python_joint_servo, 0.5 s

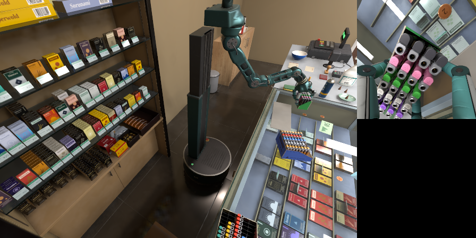R joints -26 30 81 -11 -63 -167, 596 227 1030, 16 4 -99, -96 -23 -17, 76, tips 0 -54 152, 37 21 152, -37 21 152. Torso joints 827. Base. Camera 386 -1114 1826, -41 62 -67, 86 51 -5
arm.servo_j([-0.457, 0.522, 1.421, -0.186, -1.094, -2.915])
arm.gripper.move(0.076)
arm.move_thumb(0.000, -0.054, 0.152)
arm.move_index(0.037, 0.021, 0.152)
arm.move_middle(-0.037, 0.021, 0.152)
torso.move(0.827)
base.move(0.000, 0.000, 0.000)

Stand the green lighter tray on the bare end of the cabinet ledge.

arm.servo_j([-0.456, 0.528, 1.410, -0.186, -1.086, -2.915])
arm.gripper.move(0.058)
arm.move_thumb(0.000, -0.041, 0.151)
arm.move_index(0.025, 0.015, 0.149)
arm.move_middle(-0.025, 0.015, 0.149)
